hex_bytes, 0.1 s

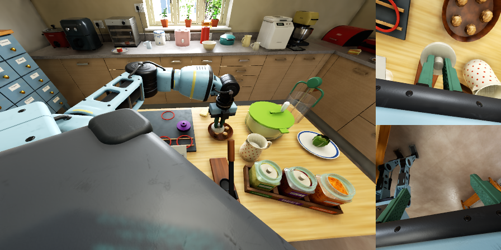R 502 267 -210, -15 97 -17, 74 0 -67, 110. L 152 448 431, 0 100 -2, 99 0 15, 17. Base. Head 42 46. Camera 618, 0 72 69, 100 0 0

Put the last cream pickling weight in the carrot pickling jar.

80080080080080080000077890A7D47F6805834E8D800800800800800
